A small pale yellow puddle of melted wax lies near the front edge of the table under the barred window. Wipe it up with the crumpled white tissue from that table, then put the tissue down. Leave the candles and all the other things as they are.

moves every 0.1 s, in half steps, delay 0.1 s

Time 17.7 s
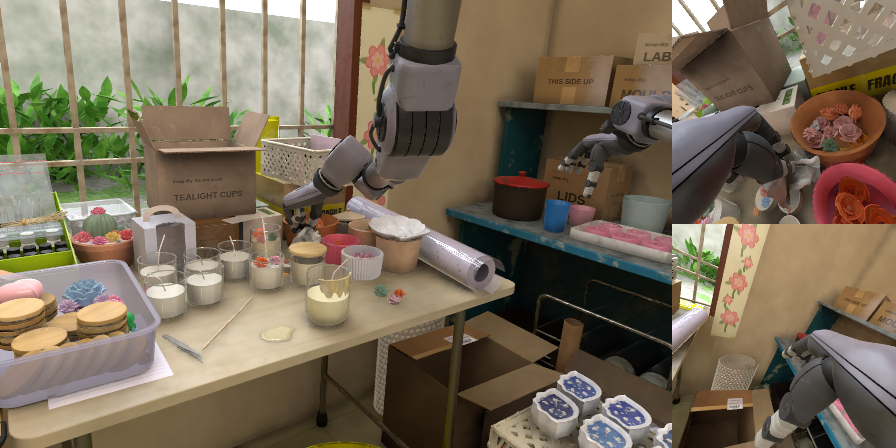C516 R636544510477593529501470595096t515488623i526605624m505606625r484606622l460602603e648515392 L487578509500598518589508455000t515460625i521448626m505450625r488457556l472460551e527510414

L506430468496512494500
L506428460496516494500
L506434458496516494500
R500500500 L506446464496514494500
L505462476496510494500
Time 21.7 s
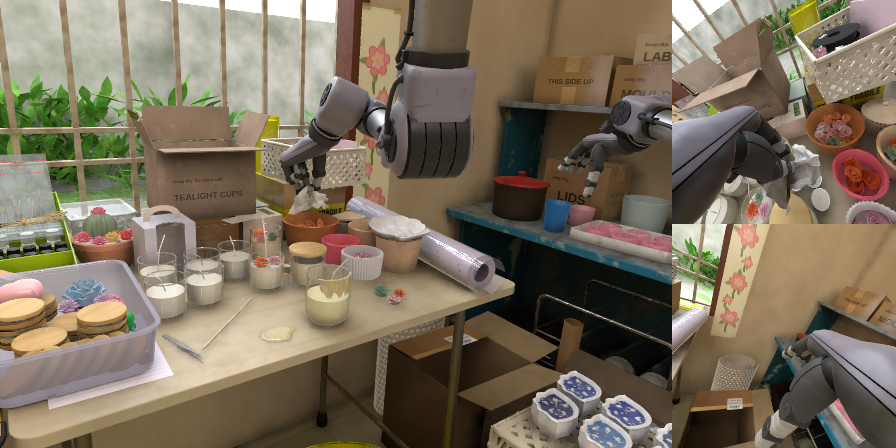C516 R636544510477593529501470595096t515488623i526605624m505606625r484606622l460602603e648515392 L489555496509599513581500441000t515460625i521448626m505450625r488457556l472460551e528515397

hold
hold
hold
hold
hold
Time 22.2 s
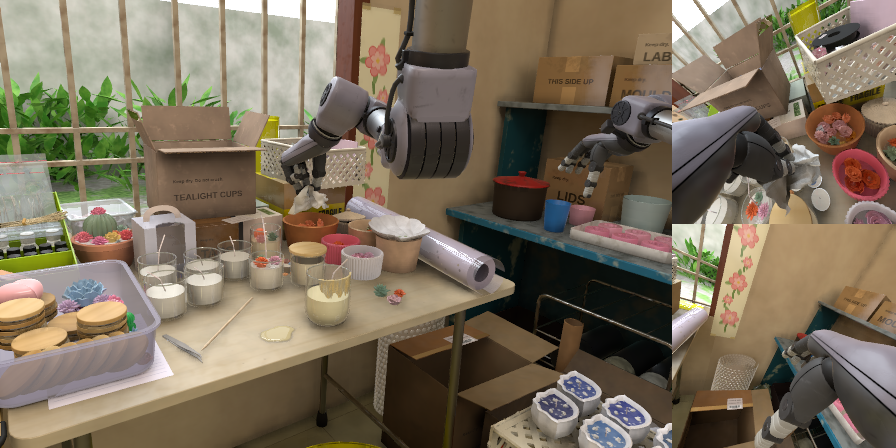C516 R636544510477593529501470595096t515488623i526605624m505606625r484606622l460602603e648515392 L489555496509599513581500441000t515460625i521449626m505450625r488457556l472460551e528515397

hold
hold
hold
hold
hold
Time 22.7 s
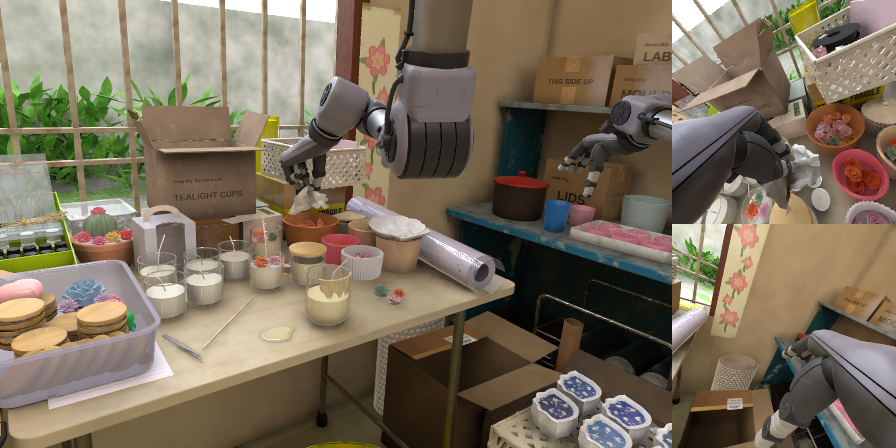C516 R636544510477593529501470595096t515488623i526605624m505606625r484606622l460602603e648515392 L489555496509599513581500441000t515460625i521449626m505450625r488457556l472460551e528515397

hold
hold
L499500490
L501498476496502498500
L501498452492502496500
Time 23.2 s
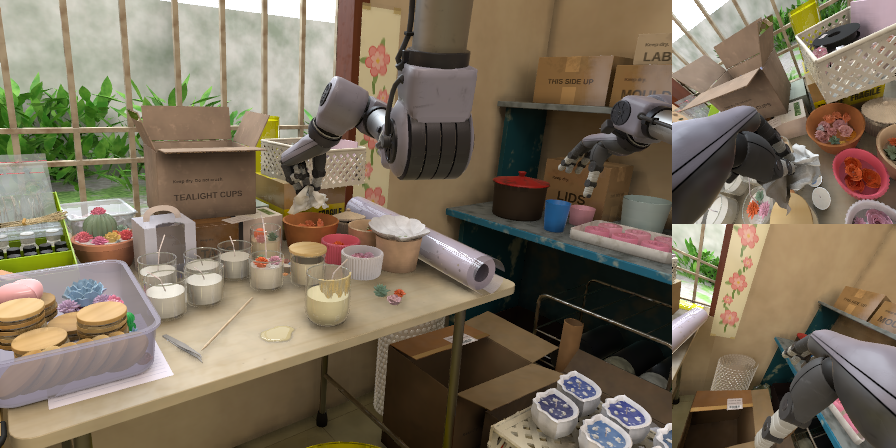C516 R636544510477593529501470595096t515488623i526605624m505606625r484606622l460602603e648515392 L489554495509599512581500441000t515460625i521449626m505450625r488457556l472460551e529515397

L502498434492502494500
L503498412489504491500
L500496398485506489500
L492498392483506491500
L482504395485506491500
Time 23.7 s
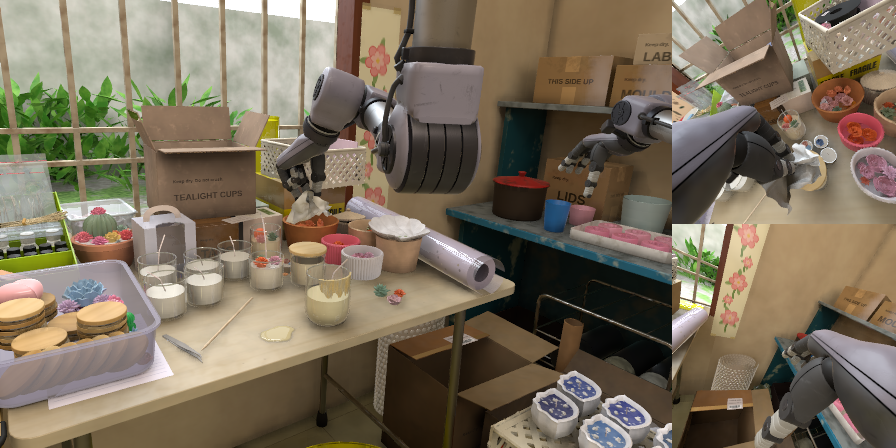C516 R636544510477593529501470595096t515488623i526605624m505606625r484606622l460602603e648515392 L490553473517599502578488439000t515460625i521449626m505450625r488457556l472460551e526516382

L470512402487506491500
L457516406487504491500
L449520415490504493500
L445522417490504493500
L445526417490502493500
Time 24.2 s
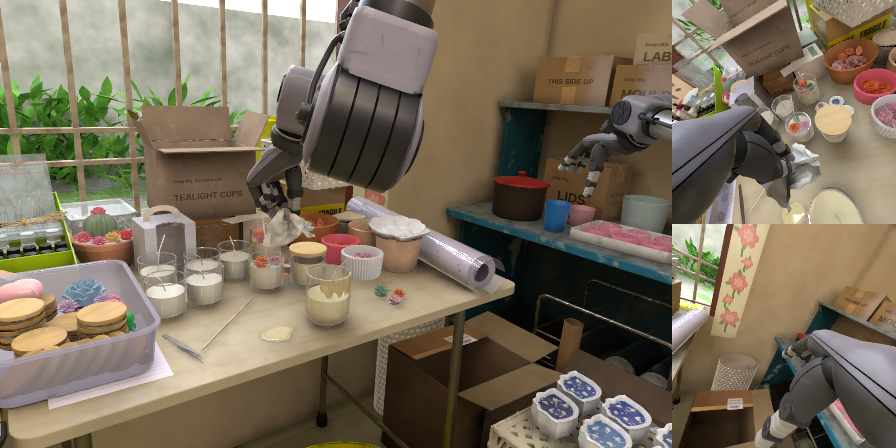C516 R636544510477593529501470595096t515488623i526605624m505606625r484606622l460602603e648515392 L481557447523597491574476437000t515460625i521449626m505450625r488457556l472460551e506509357

L450532423492502494500
L466552436494502496500
L485572451496502496500
L505584474
L513586485
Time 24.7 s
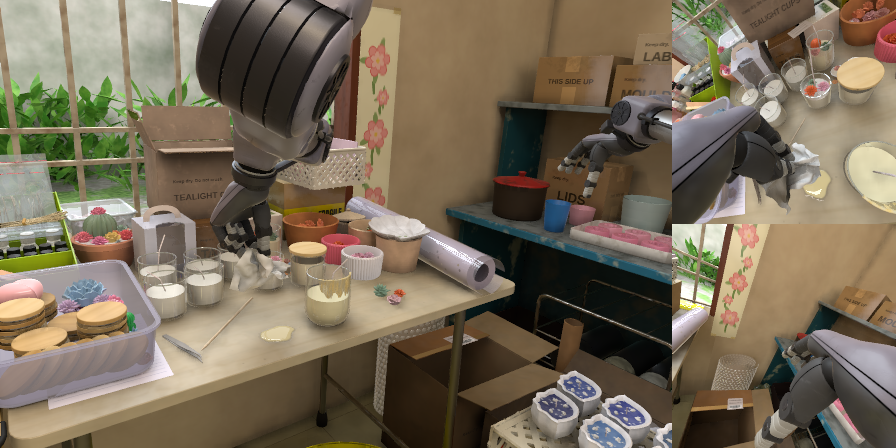C516 R636544509477593529501470595096t515488623i526605624m505606625r484606622l460602603e648515392 L473571430528595485571469437000t514460625i521449626m505450625r488457556l472460551e488496343

L519574489
L521560487
L519546487
L515534487
L513528487
